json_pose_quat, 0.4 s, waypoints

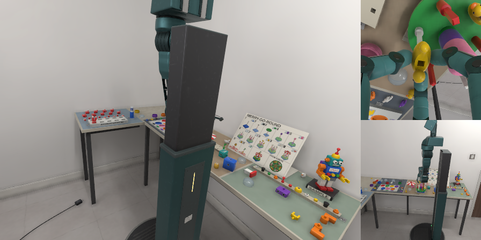R 143 -385 937, 4 7 -100, 5 100 7, 22, tips 0 -20 151, 17 10 151, -16 9 151. Base. Camera -635 488 1391, 73 -60 -32, -61 -79 9
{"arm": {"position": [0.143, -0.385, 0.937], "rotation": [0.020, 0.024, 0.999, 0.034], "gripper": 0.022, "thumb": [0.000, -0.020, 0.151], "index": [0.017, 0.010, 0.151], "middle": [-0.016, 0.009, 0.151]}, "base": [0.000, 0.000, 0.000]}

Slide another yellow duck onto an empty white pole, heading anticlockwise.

{"arm": {"position": [0.143, -0.385, 0.930], "gripper": 0.008, "thumb": [0.001, -0.010, 0.146], "index": [0.010, -0.001, 0.146], "middle": [-0.013, 0.003, 0.149]}, "base": [-0.001, 0.000, 0.000]}
